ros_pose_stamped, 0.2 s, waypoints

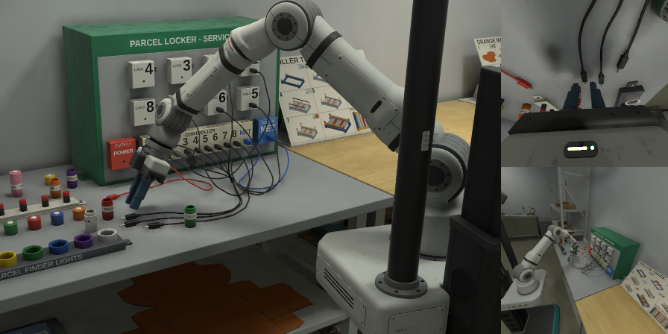R 476 533 43, -7 47 -88, -99 -15 0, 21. Base. Camera -940 721 618, 90 -30 -33, -31 -95 2
pose: {position: {x: 0.4756, y: 0.5333, z: 0.0430}, orientation: {x: -0.736, y: 0.632, z: 0.184, w: 0.159}}
gripper: {position: 0.0208}
base: {forward: 0.0000, left: 0.0000, turn_left: 0.000}

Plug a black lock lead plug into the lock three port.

pose: {position: {x: 0.4764, y: 0.5339, z: 0.0231}, orientation: {x: -0.744, y: 0.622, z: 0.186, w: 0.156}}
